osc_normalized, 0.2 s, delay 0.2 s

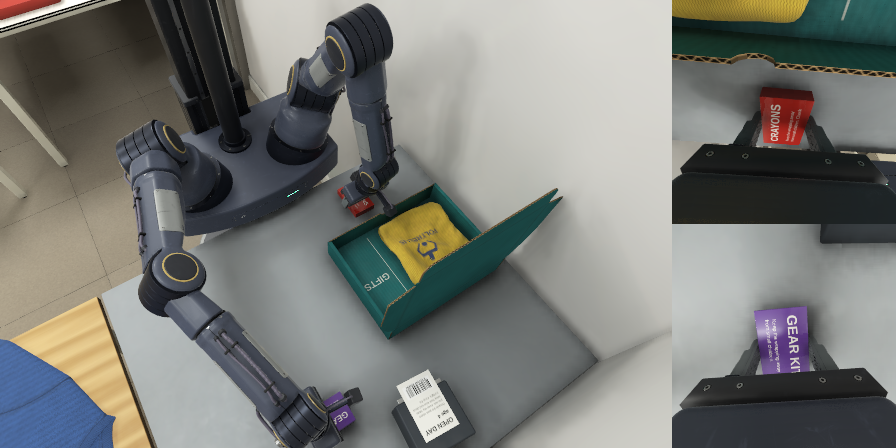R 686 -141 20, 0 21 -98, 100 -1 -1, 64. L 254 213 22, -34 0 -94, 0 -100 0, 59. Base. Camera 781 -181 985, -43 27 -86, 52 85 0

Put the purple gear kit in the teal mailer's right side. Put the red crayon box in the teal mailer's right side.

[0.000, -0.004, 0.090, 0.000, 0.000, 0.000, -0.07, 0.007, -0.002, 0.113, 0.000, 0.000, 0.000, 0.01, 0.000, 0.000, 0.000]
